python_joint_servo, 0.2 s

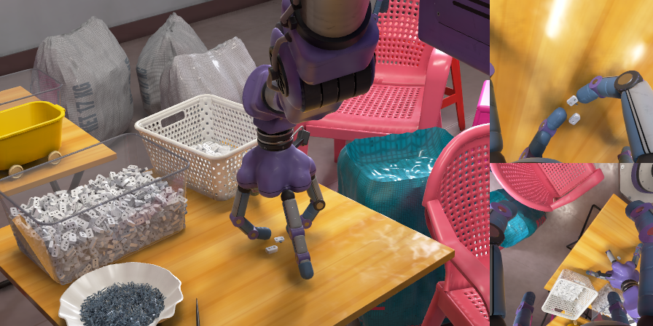R joints 38 -8 79 103 159 15, 664 -190 350, 0 0 -100, -12 99 0, 195, tips 0 -110 179, 109 0 179, 0 109 179, -109 0 179. L joints 36 -12 30 147 79 -105, 628 102 10, 0 0 -100, -7 -100 0, 28, tips 0 24 163, 144 0 159, 0 -24 163, -143 0 160. Camera -462 531 759, 84 -29 -46, -35 -94 -5
right.servo_j([0.666, -0.141, 1.372, 1.795, 2.781, 0.260])
right.gripper.move(0.195)
right.move_thumb(0.000, -0.110, 0.179)
right.move_index(0.109, 0.000, 0.179)
right.move_middle(0.000, 0.109, 0.179)
right.move_ring(-0.109, 0.000, 0.179)
left.servo_j([0.632, -0.214, 0.519, 2.561, 1.379, -1.830])
left.gripper.move(0.028)
left.move_thumb(0.000, 0.024, 0.163)
left.move_index(0.144, 0.000, 0.159)
left.move_middle(0.000, -0.024, 0.163)
left.move_ring(-0.143, 0.000, 0.160)

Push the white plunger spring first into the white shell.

right.servo_j([0.666, -0.140, 1.372, 1.796, 2.781, 0.260])
left.servo_j([0.671, -0.211, 0.430, 2.589, 1.313, -1.796])
left.move_index(0.146, 0.000, 0.158)
left.move_middle(0.000, -0.023, 0.163)
left.move_ring(-0.147, 0.000, 0.156)
